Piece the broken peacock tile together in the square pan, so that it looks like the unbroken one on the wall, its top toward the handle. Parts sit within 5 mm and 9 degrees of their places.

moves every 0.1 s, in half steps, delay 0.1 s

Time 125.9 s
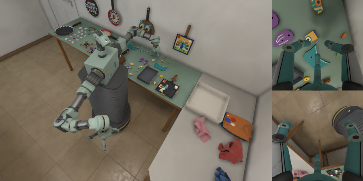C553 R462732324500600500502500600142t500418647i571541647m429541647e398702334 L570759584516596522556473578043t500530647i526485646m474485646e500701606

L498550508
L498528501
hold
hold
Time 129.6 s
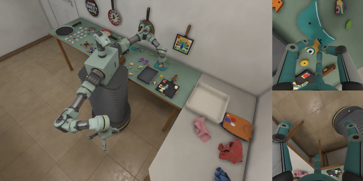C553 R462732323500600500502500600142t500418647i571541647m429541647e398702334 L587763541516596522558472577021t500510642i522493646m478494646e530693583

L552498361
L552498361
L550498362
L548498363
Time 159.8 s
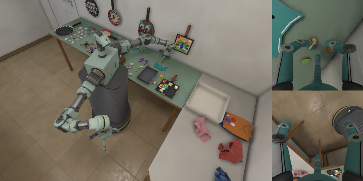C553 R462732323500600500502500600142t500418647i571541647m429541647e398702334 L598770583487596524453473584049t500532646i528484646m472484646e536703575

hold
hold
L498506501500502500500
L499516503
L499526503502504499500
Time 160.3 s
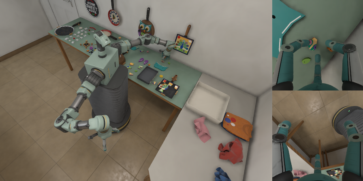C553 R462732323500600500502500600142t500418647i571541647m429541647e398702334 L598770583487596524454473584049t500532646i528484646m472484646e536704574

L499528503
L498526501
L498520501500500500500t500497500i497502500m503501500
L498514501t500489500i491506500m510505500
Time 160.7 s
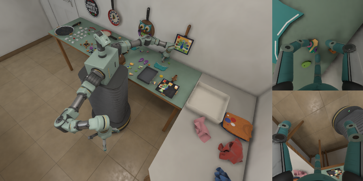C553 R462732323500600500502500600142t500418647i571541647m429541647e398702334 L599776584487596525455472585049t500532646i528484646m472484646e537707574

L498508501t500489500i491506500
Lt500493500i493504500m506504500
Lt500500499i496501498m504501498
Lt500498498i491503496m509503496
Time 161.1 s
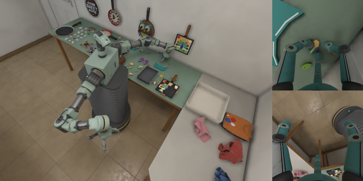C553 R462732323500600500502500600142t500418647i571541647m429541647e398702334 L599777583487596525455472585034t500522646i524488647m477488647e537707573

Lt500494496i486506493m514506493
Lt500494497
hold
Lt500499500i486503495
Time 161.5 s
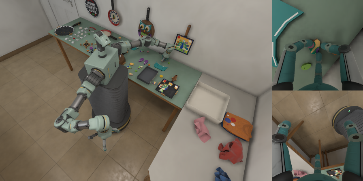C553 R462732323500600500502500600142t500418647i571541647m429541647e398702334 L599778584487596525455472585029t500517643i524491646m476491646e537708573

Lm514503495
L497486499
L497474499
L499454494498506501500
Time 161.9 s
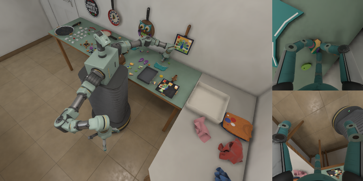C553 R462732323500600500502500600142t500418647i571541647m429541647e398702334 L599777584487596525455472585029t500516643i524492646m476492646e537707573

L499440482496514500500
L503436451492528502500
L505444420489544502500
L509462383488560503500
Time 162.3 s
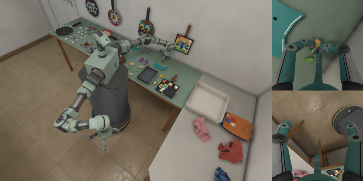C553 R462732324500600500502500600142t500418647i571541647m429541647e398702334 L599768580489597523462474589028t500516643i524492646m476492646e536702575

L512478362485572502500
L514492349485578502500
L513496347486580499500
L512498346487580498500
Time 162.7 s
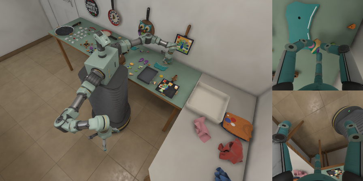C553 R462732323500600500502500600142t500418647i571541647m429541647e398702334 L602763553497598518508483598028t500516643i524492646m476492646e540699569

L512498346489580497500
L512498346492580495500
L513498347494580494500
L513496347495582491500
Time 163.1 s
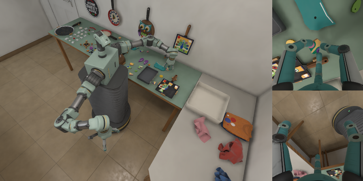C553 R462732323500600500502500600142t500418647i571541647m429541647e398702334 L605764528505599512549487586028t500516643i524492646m476492646e544699561

L513496347495582491500
L513498347498580489500
L514498349500580488500
L513502359503580486500
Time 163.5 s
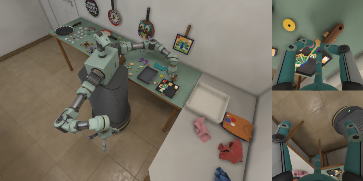C553 R462732323500600500502500600142t500418647i571541647m429541647e398702334 L608763500514599505585485551028t500516643i524492646m476492646e549699546

L511508372503578486500
L508524397505572485500
L506534424506562487500
L502540457505546490500
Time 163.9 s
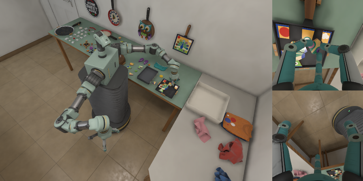C553 R462732323500600500502500600142t500418647i571541647m429541647e398703334 L611766473524597497597476500028t500516643i524492646m476492646e551702528

L500536481503530493500
L499524498500516496500
hold
hold
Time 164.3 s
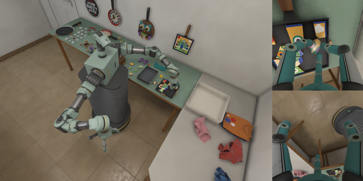C553 R462732323500600500502500600142t500418647i571541647m429541647e398703334 L611772469527596495594473482028t500516643i524492646m476492646e551705527

hold
hold
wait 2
L499498505
hold
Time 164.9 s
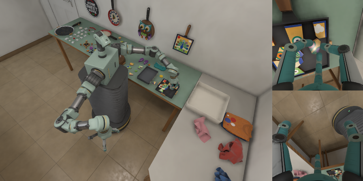C553 R462732323500600500502500600142t500418647i571541647m429541647e398703334 L611773469527596494594472481028t500516643i524492646m476492646e551705527

hold
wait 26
L498498504499500503500
L498500504
L497502502
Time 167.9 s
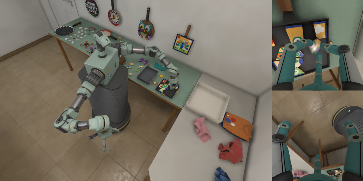C553 R462732323500600500502500600142t500418647i571541647m429541647e398703334 L611773470526596494594473481028t500516643i524492646m476492646e551706528

L497504502498500501500
L498506501
L499508503
L499508503
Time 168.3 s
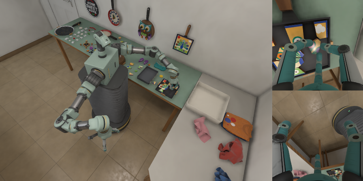C553 R462732323500600500502500600142t500418647i571541647m429541647e398703334 L611774470526596494595474482028t500516643i524492646m476492646e551706528

L500506504
L502506503
L502504503
hold
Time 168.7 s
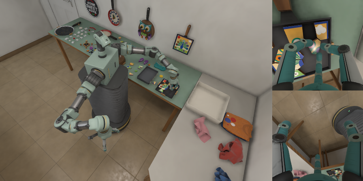C553 R462732323500600500502500600142t500418647i571541647m429541647e398703334 L612775470526596494595474482028t500516643i524492646m476492646e551707527

L499500503
hold
hold
hold
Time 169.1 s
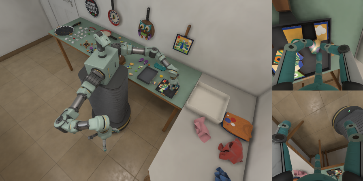C553 R462732323500600500502500600142t500418647i571541647m429541647e398703334 L612776470526596494595474482028t500516643i524492646m476492646e551708527

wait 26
L499496503t500501500i488503495m512503495
L503496501t500505502i493500498m507500498
Lt500512503i500496500m500496500
L503498501t500513503i504494501m496494501
Li504494501m496493501
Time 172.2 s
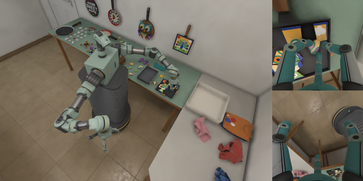C553 R462732323500600500502500600142t500418647i571541647m429541647e398703334 L613776470526596494595474482035t500524645i524489646m476490646e551708526

L499496503i503495501m497495501
L497486502i501498501
L498474504500498500500i500499500
L498454504500496500500
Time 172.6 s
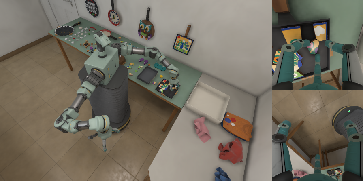C553 R462732323500600500502500600142t500418647i571541647m429541647e398703334 L613775470526596494595474482046t500531646i527484647m473484647e551708526

L495436508499492503500t500505500i503498500m496498500
L490414518498484504500t500506500i504497500m495497500
L481406535497474507500
L466412567497466507500m498499500
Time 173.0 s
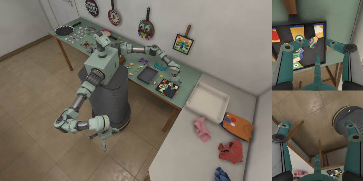C553 R462732323500600500502500600142t500418647i571541647m429541647e398703334 L612763471525597495596475488054t500535646i530483647m469482647e551701527

L451430600496460509500
L438458626496456509500i501500500
L433480636496454509500
L429496638499452510500
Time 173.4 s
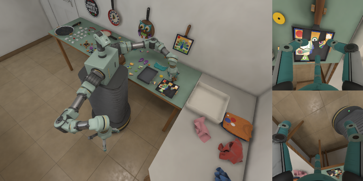C553 R462732323500600500502500600142t500418647i571541647m429541647e398703334 L603752489521598498597479513057t500536646i531482647m468482647e549693544

L429498638499452510500
L428498637499454510500
L429498638500454507500
L429500638501454506500
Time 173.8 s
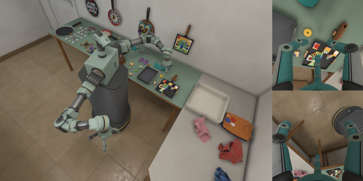C553 R462732323500600500502500600142t500418647i571541647m429541647e398703334 L590752514516599502590485541057t500536646i532482647m468482647e541692567

L429498638501454506500
L429498638501454506500
L431498637501454506500
L431498637503454505500
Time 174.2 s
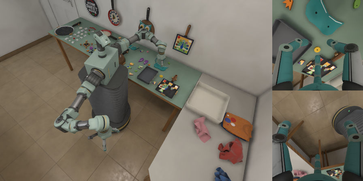C553 R462732323500600500502500600142t500418647i571541647m429541647e398702334 L577752539511599507574487566057t500536646i532482647m468482647e527694586

L430498636503454505500
L428498637505454504500
L430498636505452504500
L431500637507452503500
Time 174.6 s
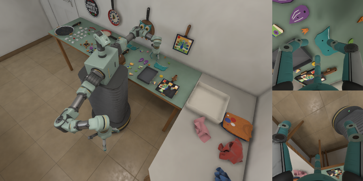C553 R462732323500600500502500600142t500418647i571541647m429541647e398702334 L563752567505599512549487586057t500536646i532482647m468482647e505699604

L430498636507454503500
L430498636507454503500
L430498636507454500500
L430500636507454500500
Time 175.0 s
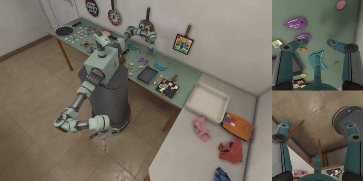C553 R462732324500600500502500600142t500418647i571541647m429541647e398702334 L550752591500599516522485596057t500536646i532482647m468482647e487704611

L428500637509454499500e416502523
L428500637510454501500e420484518
Re500498500 L430502636512454500500e426474512
L437518624511454498500
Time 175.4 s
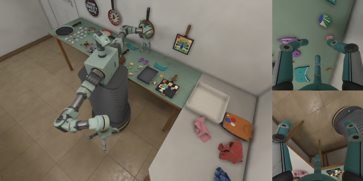C553 R462732324500600500502500600142t500418647i571541647m429541647e398702334 L539752613495598519498480598057t500537646i532482647m468482647e475704614

L444538609511456498500
L460560578511458498500
L475570548510464497500
L489566521508474498500
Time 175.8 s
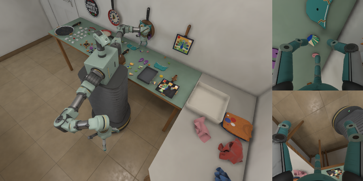C553 R461732324500600500502500600142t500418647i571541647m429541647e399702334 L530760631490597523471475592057t500537646i532482647m468482647e466703615

L494552509505482497500
L497530502
hold
L497500499500500500500
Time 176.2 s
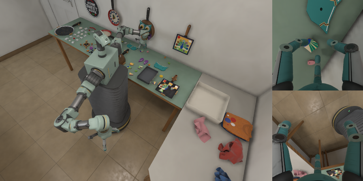C553 R462732324500600500502500600142t500418647i571541647m429541647e399702334 L529769633489596525461473588057t500537646i532482647m468482647e466707615

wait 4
L499498498
hold
hold
hold
L499508498
L499516498
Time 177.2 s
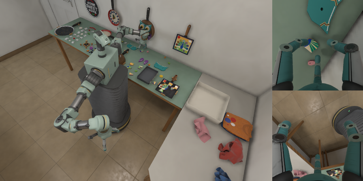C553 R462732324500600500502500600142t500418647i571541647m429541647e399702334 L529769633489596525461473588057t500537646i532482647m468482647e466707615

L499526498
L499528498500498500500e506518499
L499528498e506518499
L499522498t500497500i496502500m504502500e502512499
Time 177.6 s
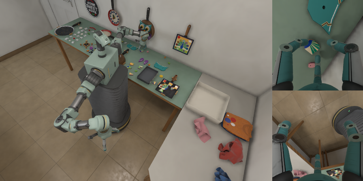C553 R462732324500600500502500600142t500418647i571541647m429541647e399702334 L529774633488596525461472588057t500537646i532482647m468482647e466708615

L500514500t500489500i489506500m511506500
L498508501t500489500m511506500
Lt500498500i498501499m502501499
L497502502t500500499i494502497m506502497
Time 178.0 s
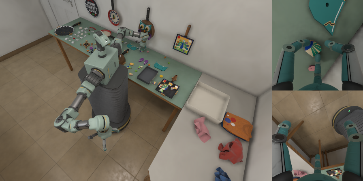C553 R462732323500600500502500600142t500418647i571541647m429541647e399702334 L529777632489596525460473588043t500528646i527486647m473486648e467709615

Lt500497498i489504495m511504495
Lt500492497i485507494m515507494
L498500501i485506495
hold
